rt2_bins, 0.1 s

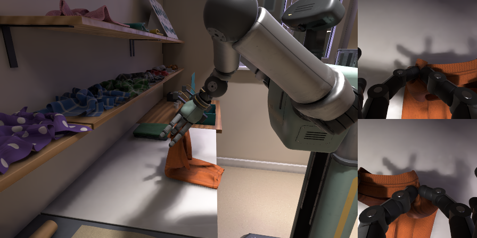R 488 -53 968, 60 11 -79, 15 -99 -2, 0, tips 0 -8 146, 23 78 145, 0 8 147, -23 78 145. L 499 54 967, 61 -11 -79, -15 -99 3, 0, tips 0 12 145, 23 -77 146, 0 -4 147, -23 -77 145. Base. Camera 364 789 1268, 15 -93 -32, -99 -17 2

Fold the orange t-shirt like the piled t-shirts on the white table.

0 132 128 136 128 124 128 255 128 128 128 128 128 128 128 128 128 128 128 128 131 128 136 128 126 130 255 128 128 128 128 128 128 128 128 128 128 128 128 128 128 128
